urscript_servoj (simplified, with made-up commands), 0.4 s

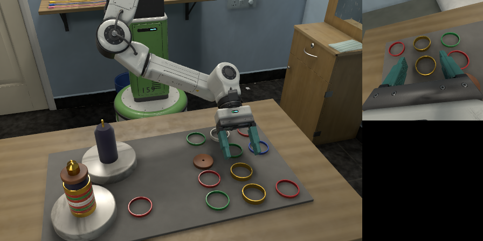R joints 43 49 -127 96 -21 -69 -76, 848 138 74, 84 0 -55, 0 -100 0, 73. Torso joints 539. Base. Camera 1478 -161 669, -79 17 -58, 21 98 -1
servoj([0.7501, 0.8526, -2.2247, 1.6785, -0.3710, -1.1979, -1.3327])
rq_move(56)
set_torso([0.539])
set_base([0.000, 0.000, 0.0000])

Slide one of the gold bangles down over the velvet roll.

servoj([0.7493, 0.8492, -2.2273, 1.6662, -0.3746, -1.1884, -1.3262])
